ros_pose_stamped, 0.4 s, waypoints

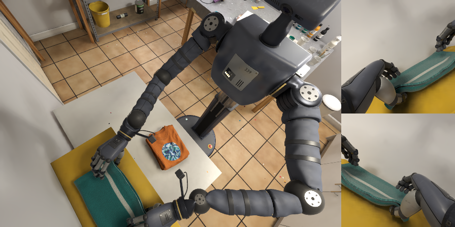R 755 -15 397, 58 33 -75, 76 11 64, 50, tips 14 14 124, 21 79 125, 4 79 125, -12 79 122, -27 81 109. L 751 175 396, 58 -32 -75, -76 10 -64, 50, tips 14 -13 124, 21 -78 125, 4 -78 125, -12 -79 122, -28 -81 109. Base. Camera 679 131 1040, -37 -28 -89, -78 62 13
right_pose: {position: {x: 0.7550, y: -0.0146, z: 0.3969}, orientation: {x: 0.580, y: 0.733, z: 0.330, w: 0.132}}
right_gripper: {position: 0.0500}
right_thumb: {thumb_x: 0.0140, thumb_y: 0.0136, thumb_z: 0.1242}
right_index: {index_x: 0.0207, index_y: 0.0785, index_z: 0.1251}
right_middle: {middle_x: 0.0039, middle_y: 0.0786, middle_z: 0.1254}
right_ring: {ring_x: -0.0124, ring_y: 0.0790, ring_z: 0.1218}
right_little: {little_x: -0.0273, little_y: 0.0805, little_z: 0.1090}
left_pose: {position: {x: 0.7506, y: 0.1753, z: 0.3964}, orientation: {x: -0.584, y: 0.730, z: -0.328, w: 0.136}}
left_gripper: {position: 0.0504}
left_thumb: {thumb_x: 0.0139, thumb_y: -0.0129, thumb_z: 0.1240}
left_index: {index_x: 0.0207, index_y: -0.0785, index_z: 0.1250}
left_middle: {middle_x: 0.0044, middle_y: -0.0782, middle_z: 0.1249}
left_ring: {ring_x: -0.0123, ring_y: -0.0793, ring_z: 0.1217}
left_little: {little_x: -0.0276, little_y: -0.0806, little_z: 0.1091}
base: {forward: 0.0000, left: 0.0000, turn_left: 0.000}

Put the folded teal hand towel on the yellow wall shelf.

right_pose: {position: {x: 0.7317, y: -0.0145, z: 0.3980}, orientation: {x: 0.580, y: 0.733, z: 0.331, w: 0.133}}
right_gripper: {position: 0.0489}
right_thumb: {thumb_x: 0.0143, thumb_y: 0.0150, thumb_z: 0.1242}
right_index: {index_x: 0.0208, index_y: 0.0785, index_z: 0.1251}
right_middle: {middle_x: 0.0037, middle_y: 0.0788, middle_z: 0.1255}
right_ring: {ring_x: -0.0125, ring_y: 0.0789, ring_z: 0.1218}
right_little: {little_x: -0.0272, little_y: 0.0806, little_z: 0.1089}
left_pose: {position: {x: 0.7270, y: 0.1756, z: 0.3974}, orientation: {x: -0.584, y: 0.730, z: -0.328, w: 0.136}}
left_gripper: {position: 0.0487}
left_thumb: {thumb_x: 0.0148, thumb_y: -0.0149, thumb_z: 0.1240}
left_index: {index_x: 0.0204, index_y: -0.0793, index_z: 0.1247}
left_middle: {middle_x: 0.0047, middle_y: -0.0787, middle_z: 0.1248}
left_ring: {ring_x: -0.0130, ring_y: -0.0788, ring_z: 0.1212}
left_little: {little_x: -0.0273, little_y: -0.0809, little_z: 0.1093}
base: {forward: -0.0001, left: 0.0000, turn_left: 0.000}
